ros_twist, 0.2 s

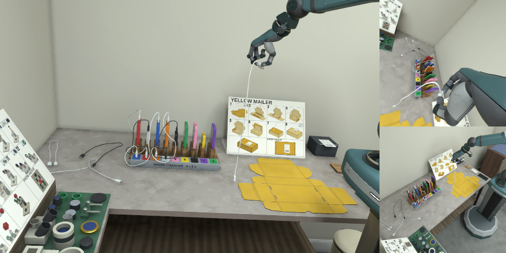R 355 -385 513, -11 -3 -99, 70 -71 -6, 4, tips 19 33 107, 18 59 108, 7 45 63. Base. Camera 695 742 707, -9 -93 -37, -99 6 10

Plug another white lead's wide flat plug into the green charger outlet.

twist: {linear: {x: 0.000, y: 0.000, z: 0.000}, angular: {x: 0.00, y: 0.00, z: 0.00}}
gripper: {position: 0.000}
thumb: {thumb_x: -0.006, thumb_y: 0.001, thumb_z: 0.005}
index: {index_x: 0.000, index_y: 0.000, index_z: 0.000}
middle: {middle_x: 0.000, middle_y: 0.000, middle_z: 0.000}
cmd_vel: {linear: {x: 0.000, y: 0.000}, angular: {z: 0.00}}
